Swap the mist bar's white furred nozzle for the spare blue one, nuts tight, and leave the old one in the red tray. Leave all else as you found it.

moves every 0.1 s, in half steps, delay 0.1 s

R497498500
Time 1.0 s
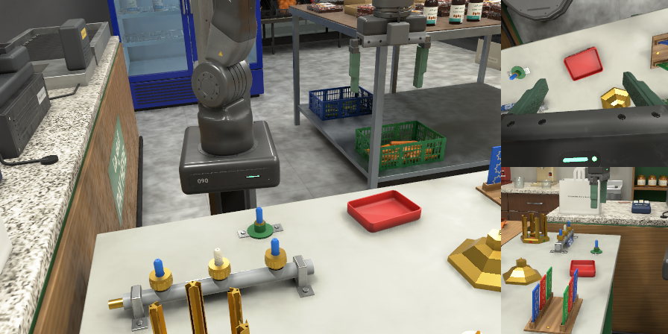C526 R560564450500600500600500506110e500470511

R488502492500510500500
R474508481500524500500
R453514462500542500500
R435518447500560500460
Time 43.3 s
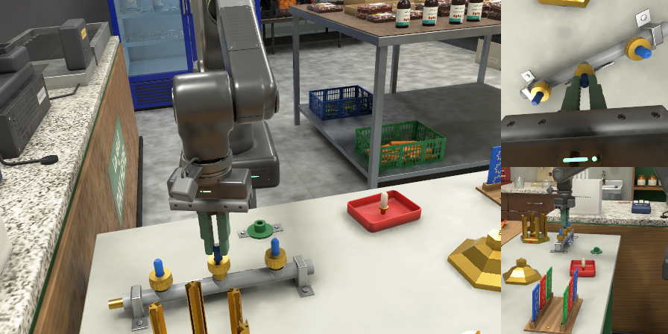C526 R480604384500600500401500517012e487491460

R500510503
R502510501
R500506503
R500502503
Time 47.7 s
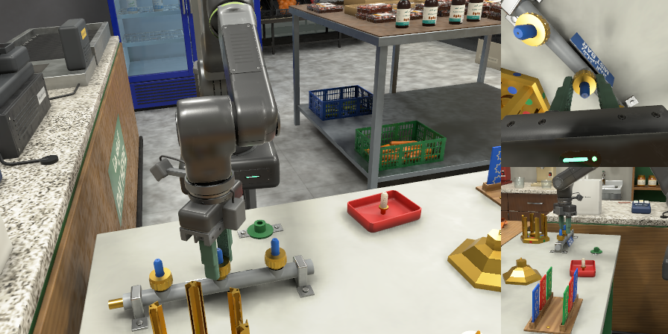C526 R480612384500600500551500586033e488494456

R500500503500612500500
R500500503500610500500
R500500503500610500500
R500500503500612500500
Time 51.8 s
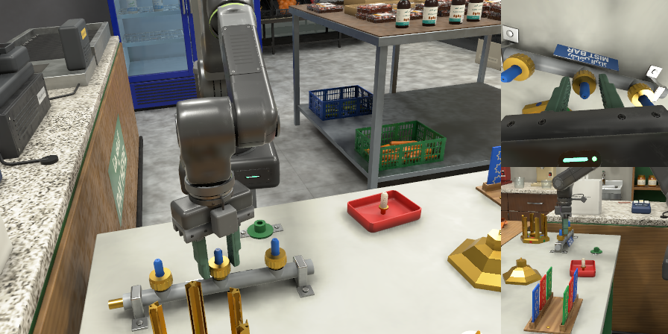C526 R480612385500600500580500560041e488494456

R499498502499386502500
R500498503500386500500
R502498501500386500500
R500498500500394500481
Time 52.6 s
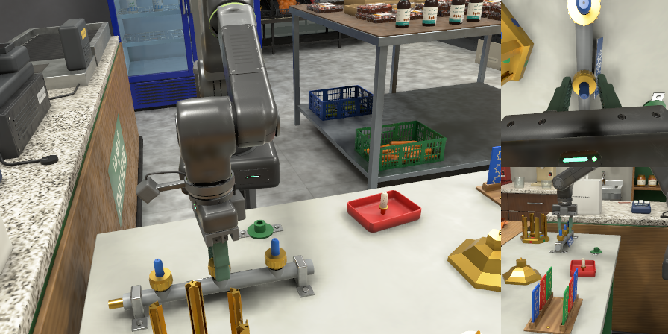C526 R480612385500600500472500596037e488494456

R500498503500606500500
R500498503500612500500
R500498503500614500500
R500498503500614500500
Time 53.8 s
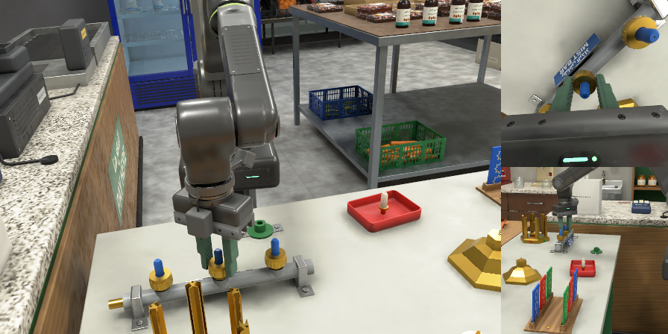C526 R480612385500600500581500441033e488494456

R500498503500614500500
R500498503500614500500
R500498503500614500500
R500498503500614500500
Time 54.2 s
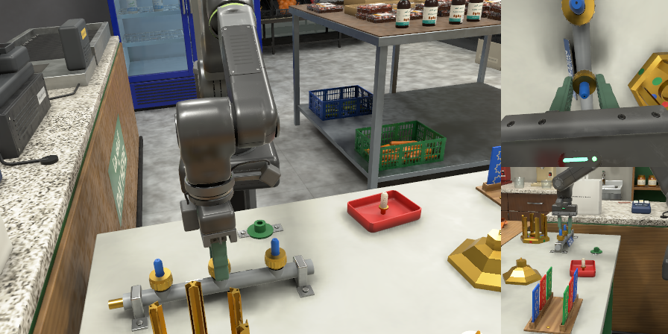C526 R480612384500600500511500401033e488494456

R500498503500614500500
R500498503500614500500
R500498503500614500500
R500498503500606500510
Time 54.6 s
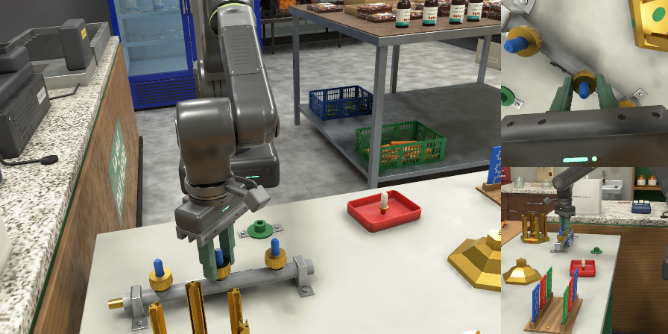C526 R480612384500600500442500419033e488494456

R500498503500566500508
hold
hold
R500498503500498500500
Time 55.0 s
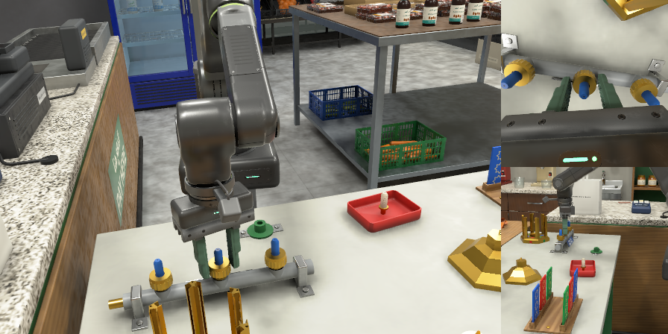C526 R480612385500600500410500457043e488494456

hold
hold
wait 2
R499498502500454500500
R499498502500406500500
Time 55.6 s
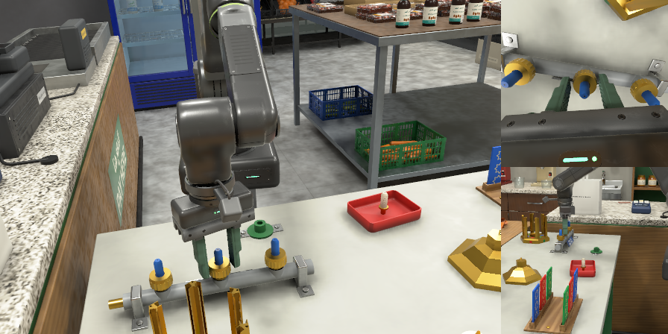C526 R480612385500600500410500456041e488494456

R499500502500388500500
R499500502500386500500
R500498503500386500500
R500498503500386500500
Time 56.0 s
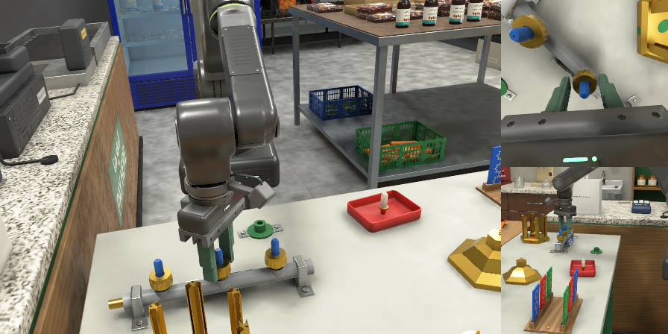C526 R480612385500600500464500407041e488494455

R502498501500386500500
R500498500500386500500
R499498502500386500500
R499498502500386500500
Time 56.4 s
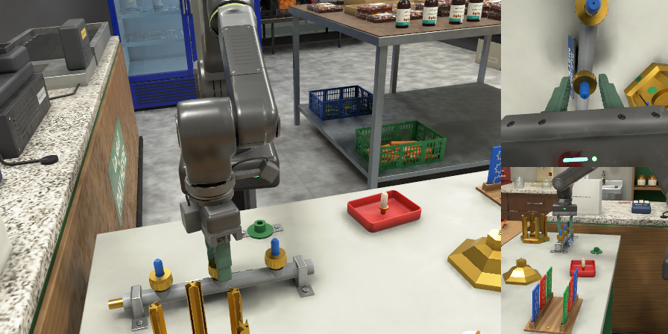C526 R480612385500600500545500411041e488494455

R500498503500386500500
R500500503500386500500
R500500503500386500500
R499498502500386500500
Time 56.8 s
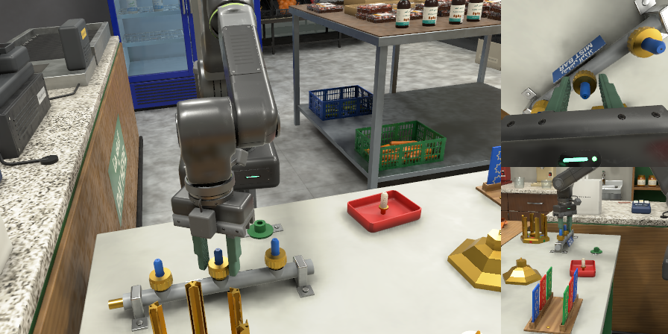C526 R480612385500600500596500473041e488494456

R500498500500386500500
R500498500500388500500
R500500503500388500500
R500498503500386500500
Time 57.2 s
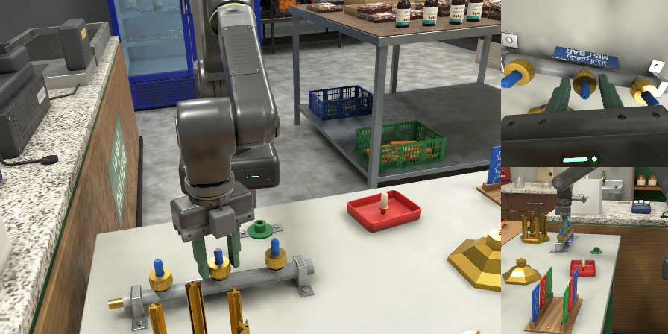C526 R480612384500600500585500553041e488494455

R499498502500386500500
R500498500500386500500
R500498503500386500500
R500498503499394502481
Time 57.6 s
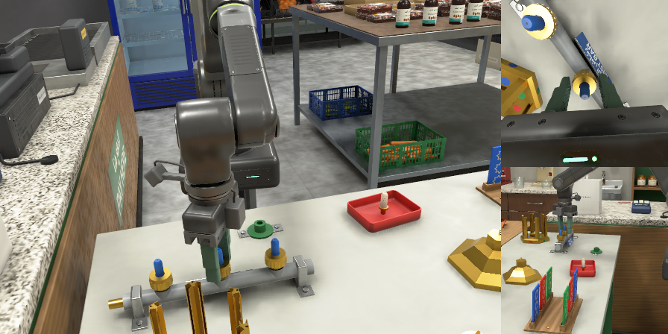C526 R480612384500600500518500598041e488494455

R499498502497434500500
R500500500500486500500
R499500502500544500500
R500500503500586500500
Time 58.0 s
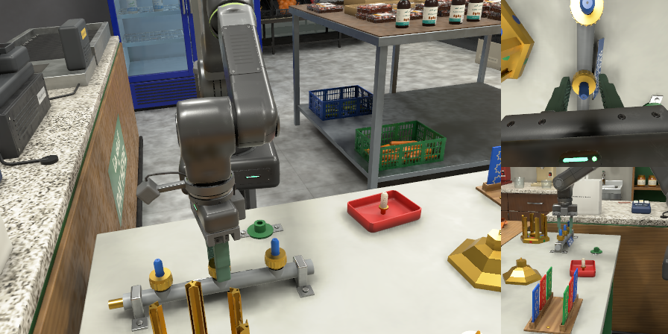C526 R480612385500600500470500596035e488494456

R500498503500606500500
R500498503500612500500
R500498503498614499500
R500498503498614499500
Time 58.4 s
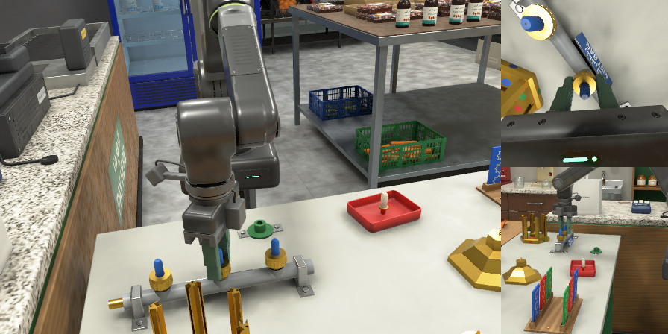C526 R480612385500600500539500592032e488494456

R500498503500614500500
R500498503500614500500
R500498503500614500500
R500498503500614500500
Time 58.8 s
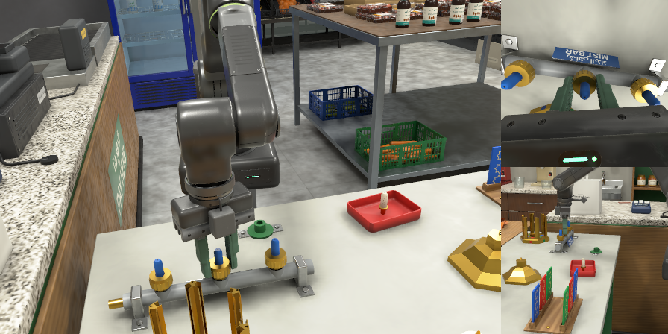C526 R480612385500600500595500533032e488494456

R499498502500614500500
R499498502500614500500
R499498502500614500500
R499498502500614500500
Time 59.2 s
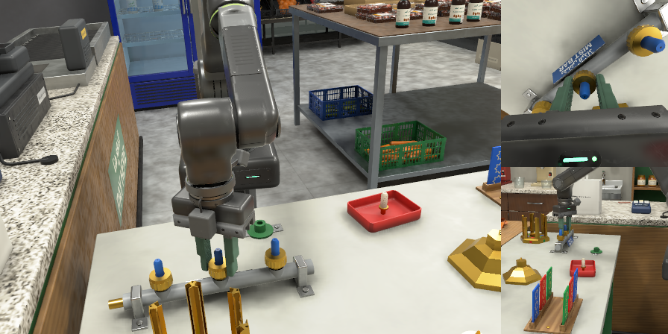C526 R480612385500600500588500452032e488494455

R499498502500614500500
R500498503498614499500
R500498503498614499500
R500498503500614500500
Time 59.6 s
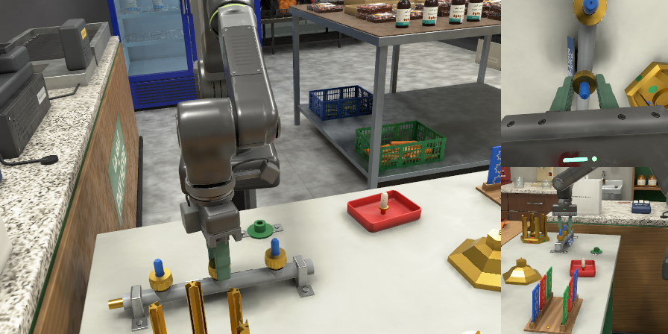C526 R480612385500600500533500406032e488494455

R499498502500614500500
R499498502500614500500
R500498503500614500500
R500498503500606500510
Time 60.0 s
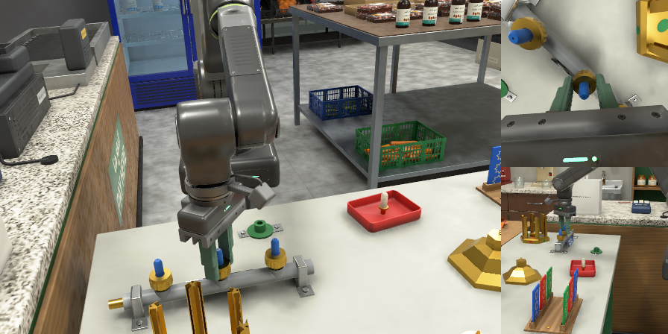C526 R480612384500600500444500417032e488494455

R500498503500566500509
hold
hold
hold
